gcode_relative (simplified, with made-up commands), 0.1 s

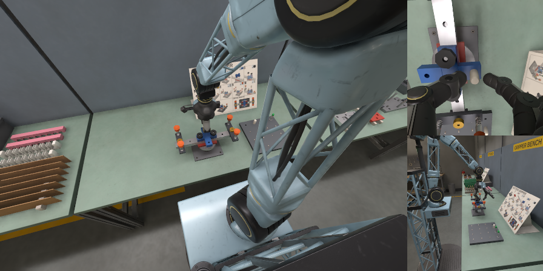R 490 32 154, 8 -1 -100, 99 -12 8, 26, tips 0 -26 175, 30 119 162, 0 23 178, -30 119 162. Base. Head -17 54. Camera 11 182 755, 56 -17 -81, -29 -96 0

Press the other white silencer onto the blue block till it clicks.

G91 G1 X4.5 Y-7.9 Z8.3 A0.0 B0.0 C-1.0 S24.2
M100 (thumb) 0.0 1.1 0.0
M100 (middle) 0.0 -3.1 0.0
